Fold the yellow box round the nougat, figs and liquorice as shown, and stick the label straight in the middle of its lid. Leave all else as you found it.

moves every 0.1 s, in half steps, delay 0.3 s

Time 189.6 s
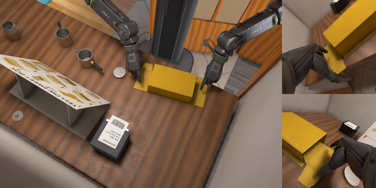C565 R506732384541591492484499401061t513490603i513589604m505537562r492534555l482533550e442677465 L578733380497600502536499593061t512510603i513411604m505463562r491466555l482467550e653664432

R508492521492508463500 L424508571499510498500
R510494520492506463500 L405508555500510500500e437572526
R511496519492506463500 L391508540500510500500e421576517
R511496519492506463500 L387508530500512500500e413574510
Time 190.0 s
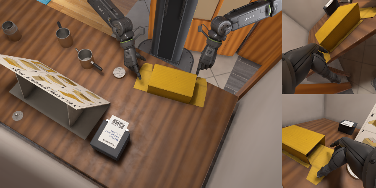C565 R507729387559579486479498402061t513490603i513589604m505537562r492534555l482533550e441677473 L571734396500600500540500592061t512510603i513411604m505463562r491466555l482467550e650670441

R511496519493506465500 L391508521500510500500e412568504
R511494519493506465500 L401510510501508502500
R511496519492506463500 L417510498
R510496517491508466500 L433510489501504502500
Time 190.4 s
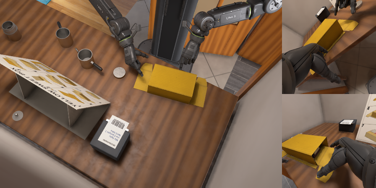C565 R510728390574564480475499403061t513490603i513589604m505537562r492534555l482533550e442678479 L553736401501600500546500589061t512510603i513411604m505463562r491466555l482467550e635683443

R510496513495506475500 L456506489
hold
hold
L501500502
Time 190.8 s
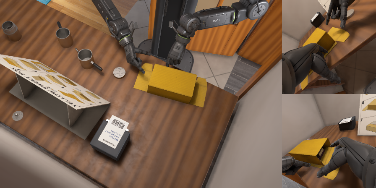C565 R512727392584547475471500404061t513490603i513589604m505537562r492534555l482533550e445681485 L540738400500600501548499588061t512510603i513411604m505463562r491466555l482467550e624690442

hold
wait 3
R503500501 L504500500
hold
hold
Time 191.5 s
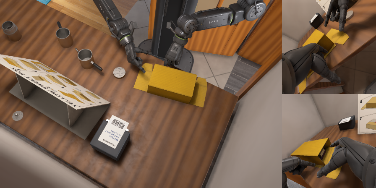C565 R512727392585546474471501404061t513490603i513589604m505537562r492534555l482533550e445681485 L539738400500600501548499588061t512510603i513411604m505463562r491466555l482467550e623690442

hold
R501498502
hold
hold
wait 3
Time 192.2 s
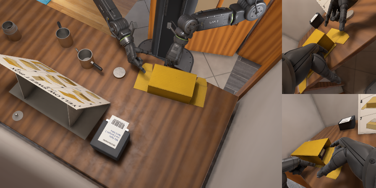C565 R512727392585546474471501404061t513490603i513589604m505537562r492534555l482533550e446681485 L539738400500600501548499588061t512510603i513411604m505463562r491466555l482467550e624690442

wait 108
R515506498t500509501i500490501 L500506500
R527512495t500515501i500485501 L499512498
R535516493t500514501i500485501 L500518496
R534516491t500512500i500487500 L500518496
R533516492t500512500i500487500 L501518497
R529514494t500512500i500488500 L500516500
R527512495t500510500i500495500 L501512502
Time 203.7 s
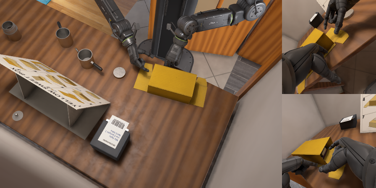C565 R516729391585545474471501404038t513504605i513573605m505537562r492534555l482533550e450684484 L539740399500600501548499588061t512510603i513411604m505463562r491466555l482467550e623690442

R524512493t500503500i500498500
R516508495t500503499i501493499m500500499 Li501502501
Rt500501500i500498500m500499500
R502502499t500504499i500497499 Li501503501
